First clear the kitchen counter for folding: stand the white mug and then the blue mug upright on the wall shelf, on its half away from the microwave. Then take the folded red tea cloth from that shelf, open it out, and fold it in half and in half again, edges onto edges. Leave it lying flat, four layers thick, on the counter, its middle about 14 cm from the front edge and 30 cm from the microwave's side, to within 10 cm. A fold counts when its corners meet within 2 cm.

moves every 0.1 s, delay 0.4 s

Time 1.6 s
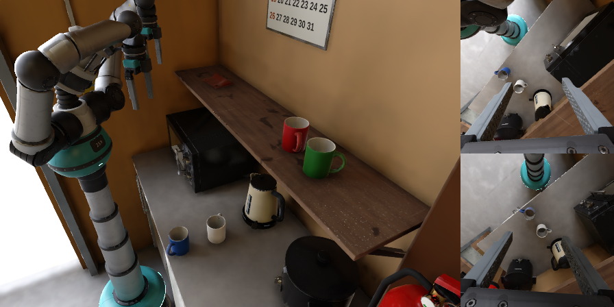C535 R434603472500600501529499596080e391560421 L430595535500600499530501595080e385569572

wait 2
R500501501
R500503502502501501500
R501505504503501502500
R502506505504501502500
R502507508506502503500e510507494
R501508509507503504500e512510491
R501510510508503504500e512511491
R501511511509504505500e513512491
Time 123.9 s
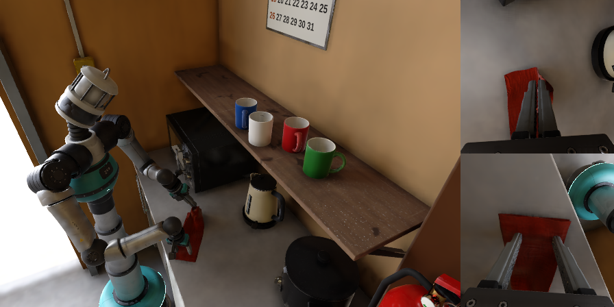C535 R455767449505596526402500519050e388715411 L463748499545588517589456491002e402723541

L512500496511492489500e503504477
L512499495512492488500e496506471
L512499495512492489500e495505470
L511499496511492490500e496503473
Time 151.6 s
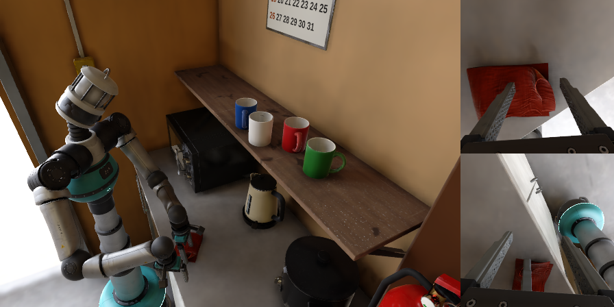C535 R452752408502598518401500510080e384703390 L462762441510599499485500401069e424712502

L504501494500500500485
L504500493
L504500492500500499487
L503500493
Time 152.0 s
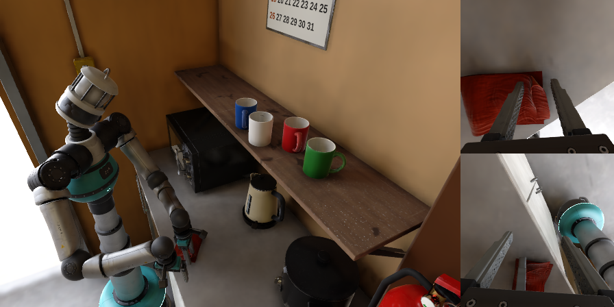C535 R452752408502598518401500510080e384703390 L464763438510599498485500401040e425709498

L502500494500500500500
L501497494499500500500
L499494496498500500508
L495489500497500501500
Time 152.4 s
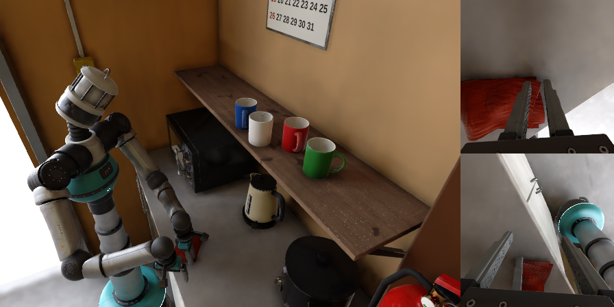C535 R452752408502598518401500510080e384703390 L466763435511599498485500401018e426707495

L491485503496500501520
L487483505496500500500e493511512
L483485507497500501523e491512511
L484490506498501501500
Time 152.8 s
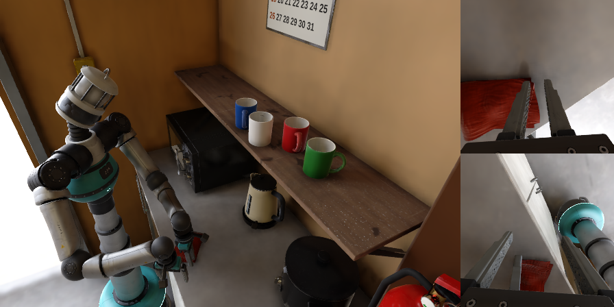C535 R452752408502598518401500510080e384703390 L465761433510599497485498401026e426706494

L488495505498501500515
L493498504499500500500
L496499502
hold
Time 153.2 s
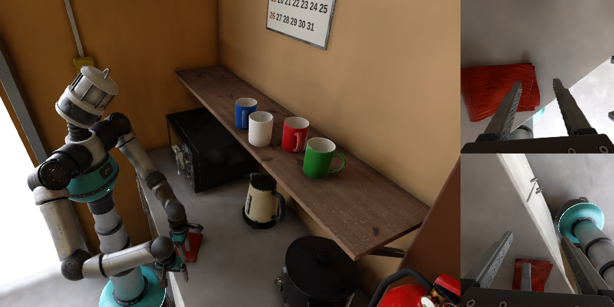C535 R452752408502598518401500510080e384703390 L458754436509599491484492402058e423712500

hold
hold
L497502502503500501500
L492505504506500501496
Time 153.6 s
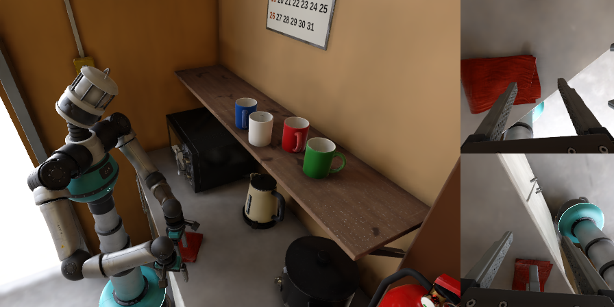C535 R452752408502598518401500510080e384703390 L456753437509599490484491402066e422713501

L485509506511499501500
L480512508515499502496
L482512508514499501500
L487510507511499501500
L492510506507500501500
